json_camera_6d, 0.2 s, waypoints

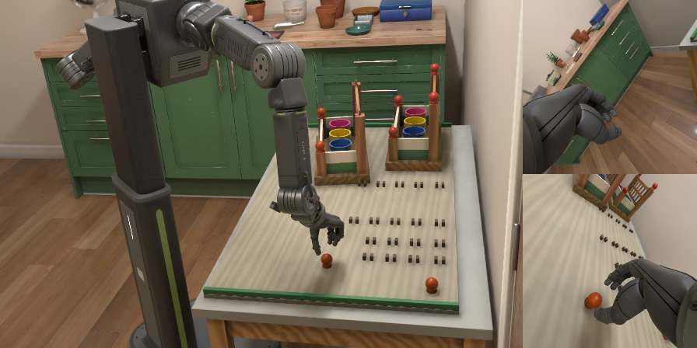R 155 173 1568, 10 90 43, 69 -38 62, 40, tips 13 13 104, 20 65 106, 5 66 105, -8 34 55, -18 33 50. L -336 -357 2387, 8 89 45, -53 42 -74, 16, tips 12 -25 105, 20 -53 106, 5 -54 105, -8 -34 56, -18 -33 50. Base. Camera 910, -10 -90 -43
{"right": {"position": [0.155, 0.173, 1.568], "rotation": [-0.718, -0.231, 0.657, 0.689, -0.377, 0.620], "gripper": 0.040, "thumb": [0.013, 0.013, 0.104], "index": [0.020, 0.065, 0.106], "middle": [0.005, 0.066, 0.105], "ring": [-0.008, 0.034, 0.055], "little": [-0.018, 0.033, 0.050]}, "left": {"position": [-0.336, -0.357, 2.387], "rotation": [0.847, 0.176, -0.502, -0.526, 0.417, -0.741], "gripper": 0.016, "thumb": [0.012, -0.025, 0.105], "index": [0.020, -0.053, 0.106], "middle": [0.005, -0.054, 0.105], "ring": [-0.008, -0.034, 0.056], "little": [-0.018, -0.033, 0.050]}, "base": [0.000, 0.000, 0.000]}

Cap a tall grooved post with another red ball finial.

{"right": {"position": [0.155, 0.174, 1.570], "rotation": [-0.718, -0.231, 0.657, 0.689, -0.377, 0.620], "gripper": 0.040, "thumb": [0.013, 0.013, 0.104], "index": [0.020, 0.065, 0.106], "middle": [0.005, 0.066, 0.105], "ring": [-0.008, 0.034, 0.055], "little": [-0.018, 0.033, 0.050]}, "left": {"position": [-0.336, -0.357, 2.387], "rotation": [0.847, 0.176, -0.502, -0.526, 0.417, -0.741], "gripper": 0.015, "thumb": [0.012, -0.025, 0.105], "index": [0.020, -0.053, 0.106], "middle": [0.004, -0.054, 0.105], "ring": [-0.008, -0.034, 0.055], "little": [-0.018, -0.033, 0.050]}, "base": [0.000, 0.000, 0.000]}
